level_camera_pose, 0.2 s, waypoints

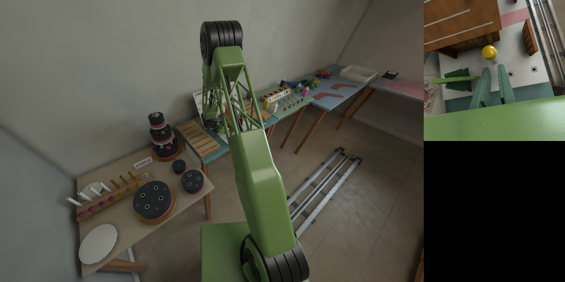R 100 735 816, 50 79 36, 59 0 -81, 16. Base. Camera 1633, 0 71 70, 100 0 0
R525684454550579536559500419016 B500500500

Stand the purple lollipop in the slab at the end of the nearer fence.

R525680454550579536559500419014
